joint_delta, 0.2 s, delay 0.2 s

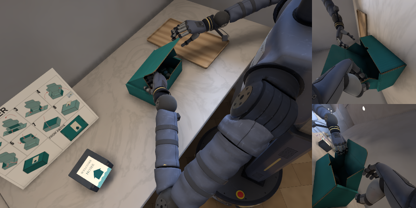R joints 12 68 -43 120 33 11 9, 476 -161 148, 61 49 -62, 29 60 75, 58, tips 15 10 124, 21 84 125, 4 84 125, -12 84 122, -28 91 108. L joints 24 54 -52 129 17 -33 -35, 492 110 127, 88 -2 -48, 2 100 0, 0, tips 16 -31 123, 20 -44 123, 4 -45 124, -12 -47 122, -28 -77 109. Torso joints 685. Base. Camera 115 508 811, 36 -40 -84, -86 -50 -13

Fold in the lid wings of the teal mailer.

R565460415404613631757499t500500500i499501500m500499499r499500500l500495500 L500500500498501502500500t504483494i499510495m501505497r500500500l500500500 B500500500
